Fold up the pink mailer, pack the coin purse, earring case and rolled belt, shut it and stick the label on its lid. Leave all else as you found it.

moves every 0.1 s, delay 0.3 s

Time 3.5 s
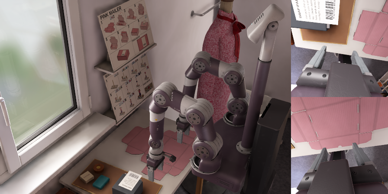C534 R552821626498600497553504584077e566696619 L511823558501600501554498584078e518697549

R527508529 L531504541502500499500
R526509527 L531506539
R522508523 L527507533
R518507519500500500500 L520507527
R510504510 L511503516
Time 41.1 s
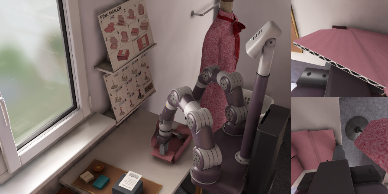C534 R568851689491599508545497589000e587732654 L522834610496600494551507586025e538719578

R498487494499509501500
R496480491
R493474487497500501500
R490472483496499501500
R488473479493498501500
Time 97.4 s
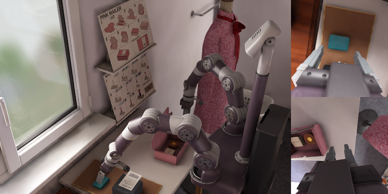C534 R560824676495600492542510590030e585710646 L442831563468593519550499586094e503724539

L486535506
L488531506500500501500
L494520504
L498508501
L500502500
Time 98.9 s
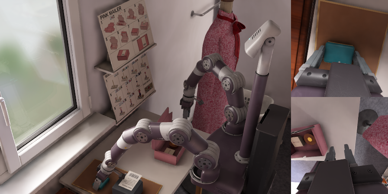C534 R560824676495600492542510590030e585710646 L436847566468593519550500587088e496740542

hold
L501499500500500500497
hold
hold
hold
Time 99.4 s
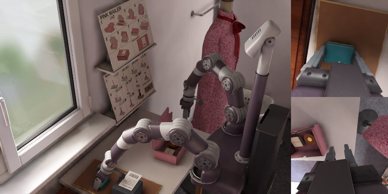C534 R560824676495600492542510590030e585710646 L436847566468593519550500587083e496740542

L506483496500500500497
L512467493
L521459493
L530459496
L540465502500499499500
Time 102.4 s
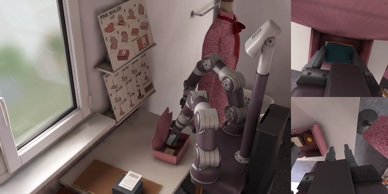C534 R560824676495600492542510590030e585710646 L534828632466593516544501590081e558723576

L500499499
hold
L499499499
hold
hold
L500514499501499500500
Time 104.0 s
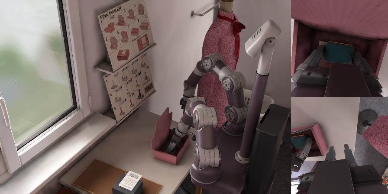C534 R560824676495600492542510590030e585710646 L534843632466593516544500590094e558735580

R497497501502490502500 L500485499
R493495502503480504500 L500470499
R491493502503477505500 L498462495500504500500
R491494502503477506500 L497462491500509500497
R492494502503477506500 L495466485500518501500
R492494503503477505500 L493471480500527501497
R492494503503477505500 L491473477500531501500
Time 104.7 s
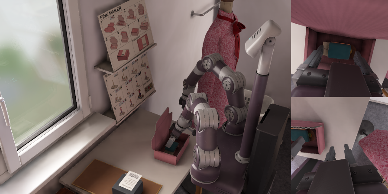C534 R557822677491599493515508599030e585710645 L534830631467593518548499588094e558727577

R492495502503477506500 L491474475500531502497
R492494502504477506500 L492475475500531502500
R492494503504477505500 L491475476500531501497
R492494502503478505500 L487476478500530501500
R491495502503479505500 L483479481500529502497
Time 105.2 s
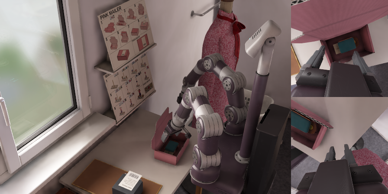C534 R553820679484598493470502595030e586710645 L530815620478592534585501552086e553709562

R489495503503479505500 L480482482500529502500
R485493503503478506500 L477482481500530501497
R478492504503478506500 L474485485500529501500
R471493506503478505500 L470489491500528501497
R470494506503481504500 L470495501500522501500
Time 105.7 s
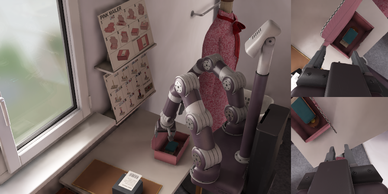C534 R547817682478597491434492574030e585711645 L521803610498591542600504498077e541690559

R474495505502485504500 L472500509499515501497
R485496503501491503500 L483501508500509501500
R496498501 L495499503500503501497
hold
R501498499 L501498499500500500497
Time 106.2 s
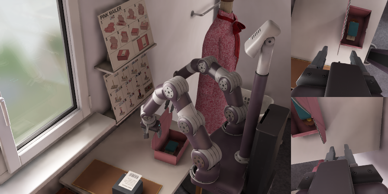C534 R533814685475596486413483546030e580715648 L505800610513591539590505458071e529693555

R500499499500500500500 L500500499
L500500499501500500497
hold
L501499499500499500497
hold
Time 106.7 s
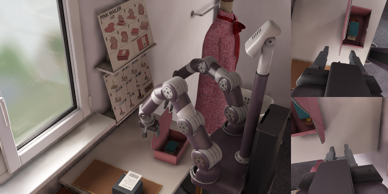C534 R532814685474596486412483545030e579716648 L505800610514591539590505456062e528694556

L500499499500500500497
hold
L500499499500500500497
hold
L501499499500500500497
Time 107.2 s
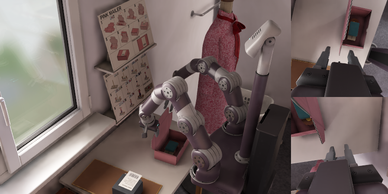C534 R532814685474596486412483545030e579716648 L505799610514591539590505457056e528694556

hold
L501500499500500501497
hold
L500499499501500500497
hold
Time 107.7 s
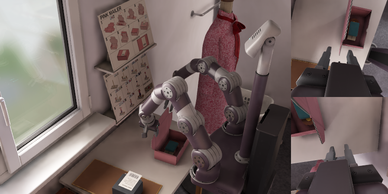C534 R532814685474596486412483545030e579716648 L505799610514591539590505457047e528694556

L500499498500500500497
hold
L501499499500500500497
hold
R499499496 L505504505502500499497
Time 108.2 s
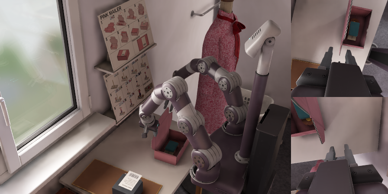C534 R532814685474596486412483545030e579716648 L505799610513591539590505457041e528694556

R496499490499500501500 L513513516504501498500
R494499486 L519519524505502497496
R493499485498500501500 L521521526506502497500
R495500488 L516516519506501498500
R499500493 L507507508
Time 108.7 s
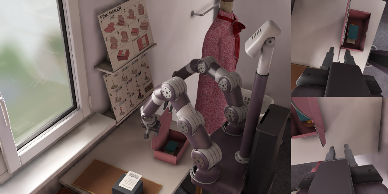C534 R531814683474595486413483545030e579716648 L507802614515590541590505456035e528696559

L502500501
hold
L501499499500500500470
hold
hold
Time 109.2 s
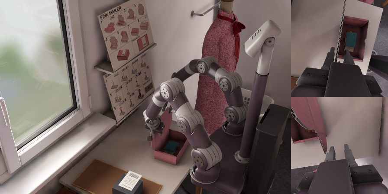C534 R529814679473595484413483546030e578715646 L514809622518586547589505455031e527701566

hold
R507500495499500501504
R518502488496499503500
R521502483493498504516
R515502482493498503500
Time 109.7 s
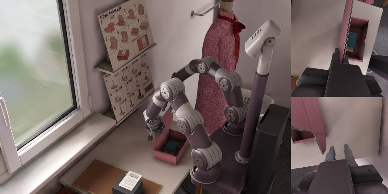C534 R530815679473595484413483546030e578715646 L514809622519587547589505455007e527701566

R507503480493499503510
R501502477493499503500
R498501476493498503500
R495500476494499503500
R494500478494499501500
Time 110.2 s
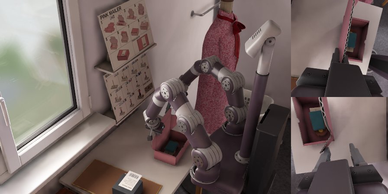C534 R537816670467590472413482546060e583714646 L514809622519586547589505454007e526701566

R494501481494499496500
R494501488495500495480
R496501493
R498501497499500500460
R499500498500500500460
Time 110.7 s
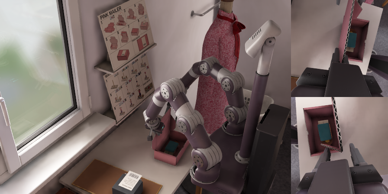C534 R534817659469587461412489545060e581715644 L514809622519587547589505455007e526701566

R499501499 L500499499500500500524
hold
hold
hold
L496495490498499501500
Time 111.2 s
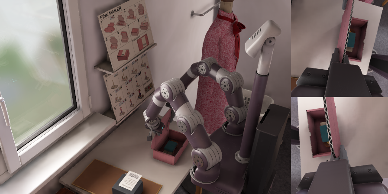C534 R533817658470586459411491545007e579716644 L514809622519587547589506454024e526701566

L489486475494499504500
L481483469493499505500
L474486472493500505500
L470495483494500504500
L469506494
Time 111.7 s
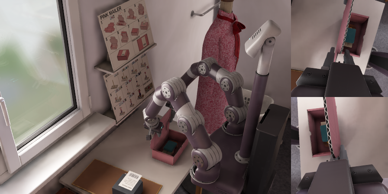C534 R533817658470586460411491546007e579716644 L511806617516589543589506455031e527698562

L476519500498499503500
L487532501497499505500
L503530499499500504504
L518516493503500501500
L524505493506501498516
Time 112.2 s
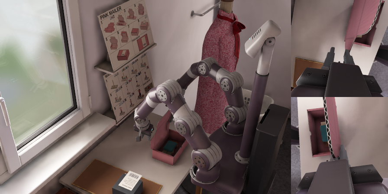C534 R533817658470586460411491546007e579716644 L496809610509593535589509455031e522700559

L523503499509501496500
L520503506510501495510
L518502512510501494500
R500500499500502500500 L517501516510501495500
L516500518509501496500
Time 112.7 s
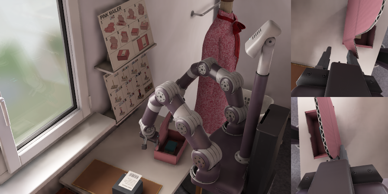C534 R533817658470586459411490545007e579716645 L505816609511589544589511455059e521703562

L513499516507501495500
L510500514505501494500
L506500511503500496480
L503500506501500498500
L500500502500500499460
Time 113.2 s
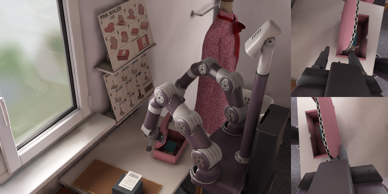C534 R533817658470586460412491546007e579716644 L513817617519581556589510455060e520707565

L499501500500500500460
hold
hold
hold
hold
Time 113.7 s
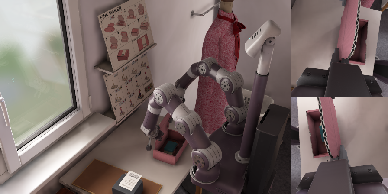C534 R533817658470586459412491546007e579716644 L514817621523579558589508455008e519709567

R500501499500500500538
hold
R500500499
hold
R503498506
R509497519
R509491527504501499500
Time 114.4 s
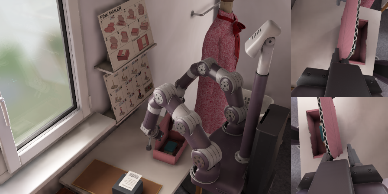C534 R533818658470586459412491546045e579716645 L514817621523579557589507455008e519709567

R502480526511501497500
R493469520517502495500
R485460513522503493500
R479458502522502492500
R476462490518502493500
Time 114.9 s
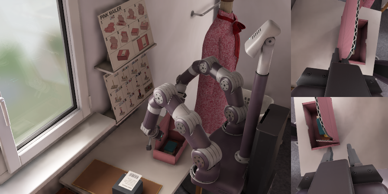C534 R535814668472590466412489546045e581714646 L514817621523579558589507455008e519709567

R475472477514502495500
R477484464509501497500
R479491455505500498500
R482495452504500499500
R484498449
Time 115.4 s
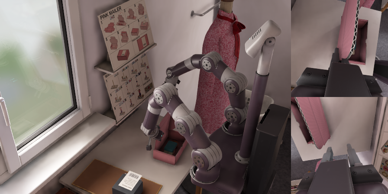C534 R525795669482598499412484545045e579700629 L514817621523579558589508455008e519709567

R486499448500501500500
R494501457
R506504475
R513505489
R514505494
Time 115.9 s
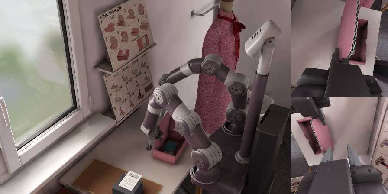C534 R513791641484598509412482544045e577697615 L514817621523578558589508455008e519709567

R512506494499500499500
R512509494499500497500 L500501499
R512512494
R512515495498500497500
R509517496498500497500
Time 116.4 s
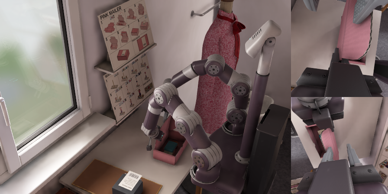C534 R517793633483598508412481544044e580696611 L514817621522578558589509454008e519709567

R507518497499500497500
R505517499499500498500
R503516500499500498500
R501514500499500498500 L500501499500499500540
R500512501499500498500 L500501499500499500540
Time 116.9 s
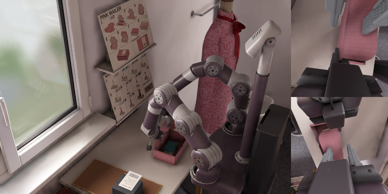C534 R522800631488599506411487545045e579697611 L514817621523578558589508454008e519709567

R500509501499500498500 L497501493499499499540
R500505501 L492500482500500499513
L493503474498500500512
L501508472494500501500
L511515474488500503517
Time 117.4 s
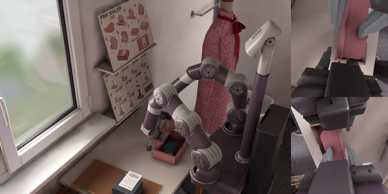C534 R522806631492600504411491545045e574701613 L513817620523579558589507455048e519709566

L520521477484501504500
L524526485485501503504
L521529497490500502500
L514527503495500501500
L506520503
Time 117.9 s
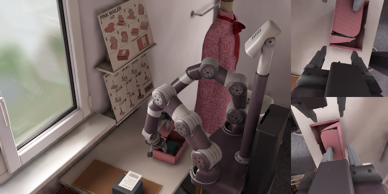C534 R522806631493600504411491544045e574701613 L516824606520587544589503454077e519708565

L502512500
L501505499
hold
hold
R504506499501500502500
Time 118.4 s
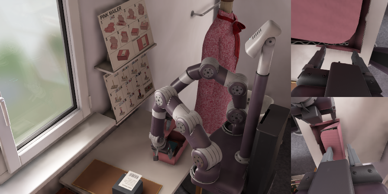C534 R522806631492600504411491545045e574701613 L522836606519591537588501453080e520716573

R510510498502500504500
R517515494502500505500
R521518492502500505500
R522521492502500505500
R520525493503500506500
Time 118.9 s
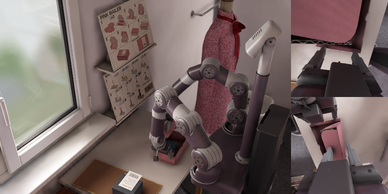C534 R524808630490599506411488544045e576701612 L522836606519591537588501453080e520716573

R517526494504500508500
R515527494504500508500
R511526496503500505500
R507524498
R503519499e497516500
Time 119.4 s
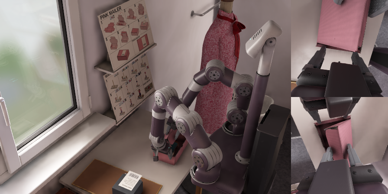C534 R534819625478597511413475543046e581703609 L522836606519591537588501453080e520716573

R501515500499500498509e489508503
R505510498496500493500e470495508 Le500503502
R510507495494501487534
R511508494494500487500
R510511495495500490500
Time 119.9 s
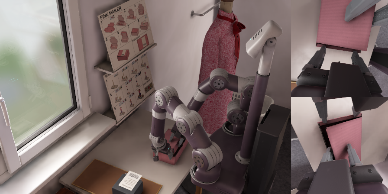C534 R538829623474596513414471542054e585713608 L522836606518591537589501454081e520716573

R508513497496500492500
R506514499497500494500
R504512500
R502509500
R502505500
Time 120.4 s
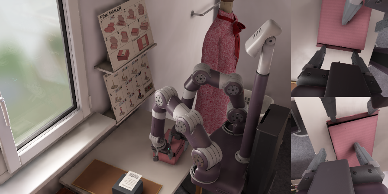C534 R543834621492600504411491544088e564709613 L522836606518591537588501453080e520716573

hold
hold
R501496503499500498496 L499495498498498501500
R501488507 L497486496497496502500
R501482508 L496479496498495502500
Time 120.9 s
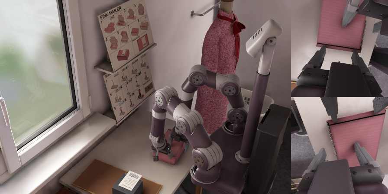C534 R543837621493600503411493545088e562712614 L522836606518591537588501453080e520716573

R502483506 L497480496498495502500
R502490503 L499488497
hold
Re494500503
hold
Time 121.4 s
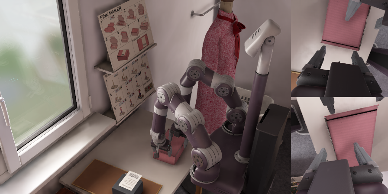C534 R543831624495600502411494544084e560705617 L520830605514592536591502459081e524709569

hold
hold
R500499500
hold
hold
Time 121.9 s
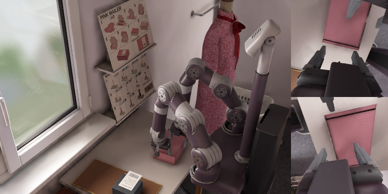C534 R543830624495600502411495545084e559704618 L520828604513593535592502460081e524708569

R501500500500500501500
Re496500502
R500500499
hold
hold
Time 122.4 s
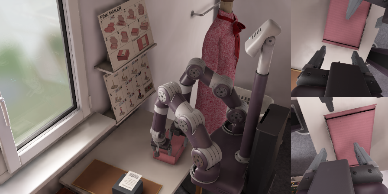C534 R543830624495600502411494545084e559704618 L520828604513593535592502460081e524708569

R500499500500500500485 L500499499500499501491
R500496510499500501500 L493498495498492505500
R499494523497500501500 L485497488495482511500
R499493529496500500485e510498525 L482497484493478513493
R499493525496500500500e517500519 L486498485493482511500
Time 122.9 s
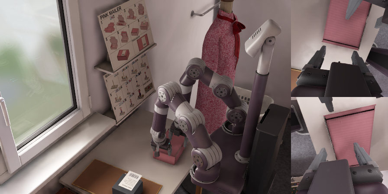C534 R543830624494600502411494545084e559704618 L520828604513593535592502460081e524708569

R503489525 L490498488494487508500
R506483529497500497500 L493497490496489506500
R509485534 L494498491496489505500
R510489536499500495500 L493499491496489506500
R509493533500500496484 L492499491496490506493
